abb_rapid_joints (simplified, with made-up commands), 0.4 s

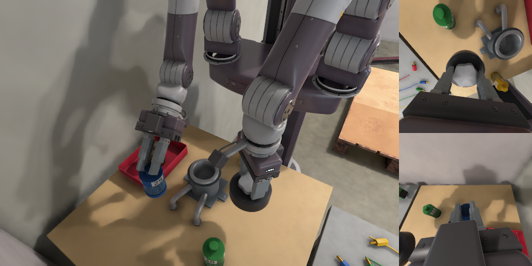R joints -11 10 40 102 0 -26 -1, 564 -96 200, 79 15 -59, 19 -98 1, 21. L joints -11 22 20 94 1 44 148, 460 110 169, 0 -1 -100, -66 -75 1, 53. Torso joints 609. Base. Camera 758 195 625, -57 -42 -71, -54 84 -5
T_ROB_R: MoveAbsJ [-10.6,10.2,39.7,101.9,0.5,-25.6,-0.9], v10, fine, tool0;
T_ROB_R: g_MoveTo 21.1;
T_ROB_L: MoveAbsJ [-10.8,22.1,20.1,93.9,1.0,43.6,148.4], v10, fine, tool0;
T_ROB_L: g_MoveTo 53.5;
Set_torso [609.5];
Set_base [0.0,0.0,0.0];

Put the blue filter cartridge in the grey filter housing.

T_ROB_R: MoveAbsJ [-18.3,-1.7,44.7,116.5,-0.4,-33.6,-0.2], v300, fine, tool0;
T_ROB_R: g_MoveTo 0.0;
T_ROB_L: g_MoveTo 43.6;
Set_base [0.1,0.0,0.0];
